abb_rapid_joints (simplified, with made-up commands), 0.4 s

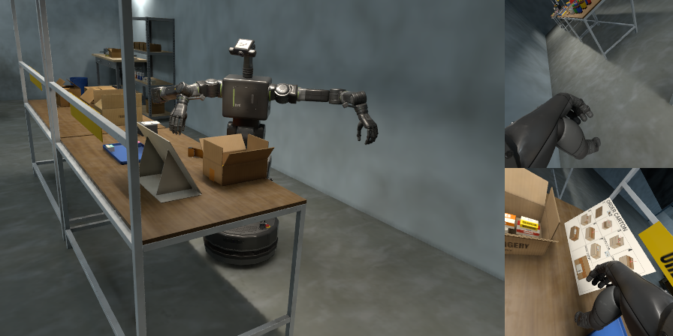R joints 81 57 -67 111 59 -82 48, 517 -253 972, -2 -5 -100, 100 4 -2, 61, tips 15 9 124, 21 85 125, 4 85 125, -12 85 122, -28 87 110. L joints 51 92 -39 77 75 -68 27, 408 693 979, -6 -5 -100, -76 -64 7, 40, tips 15 -19 124, 21 -74 126, 4 -75 125, -13 -75 121, -27 -77 109. Torso joints 257. Base. Camera 2499 446 1491, -93 -15 -32, -17 98 5
T_ROB_R: MoveAbsJ [81.3,56.7,-67.3,111.1,59.1,-81.7,48.3], v10, fine, tool0;
T_ROB_R: g_MoveTo 61.0;
T_ROB_R: Set_thumb [14.8,8.7,124.5];
T_ROB_R: Set_index [21.2,84.6,125.4];
T_ROB_R: Set_middle [3.9,84.9,125.2];
T_ROB_R: Set_ring [-12.3,85.4,121.8];
T_ROB_R: Set_little [-27.8,87.4,109.5];
T_ROB_L: MoveAbsJ [50.9,91.6,-39.4,76.6,74.7,-68.0,27.4], v10, fine, tool0;
T_ROB_L: g_MoveTo 39.9;
T_ROB_L: Set_thumb [14.6,-19.5,124.2];
T_ROB_L: Set_index [21.2,-74.2,125.6];
T_ROB_L: Set_middle [3.6,-74.6,125.0];
T_ROB_L: Set_ring [-12.7,-74.7,121.4];
T_ROB_L: Set_little [-27.4,-77.0,108.7];
Set_torso [257.1];
Set_base [0.0,0.0,0.0];

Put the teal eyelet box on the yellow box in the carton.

T_ROB_R: MoveAbsJ [77.1,68.9,-65.3,111.0,58.9,-78.8,47.9], v300, fine, tool0;
T_ROB_R: g_MoveTo 61.2;
T_ROB_R: Set_thumb [14.8,8.9,124.5];
T_ROB_R: Set_index [21.2,85.1,125.4];
T_ROB_R: Set_middle [3.9,85.1,125.2];
T_ROB_R: Set_ring [-12.3,85.6,121.8];
T_ROB_R: Set_little [-26.9,87.7,108.8];
T_ROB_L: MoveAbsJ [50.9,91.6,-39.4,76.5,74.7,-68.0,27.4], v10, fine, tool0;
T_ROB_L: g_MoveTo 40.3;
T_ROB_L: Set_thumb [14.6,-19.0,124.2];
T_ROB_L: Set_index [21.2,-74.1,125.6];
T_ROB_L: Set_middle [3.6,-75.3,124.8];
T_ROB_L: Set_ring [-12.8,-75.3,121.9];
T_ROB_L: Set_little [-27.1,-76.8,109.2];
Set_base [0.0,-0.1,0.0];
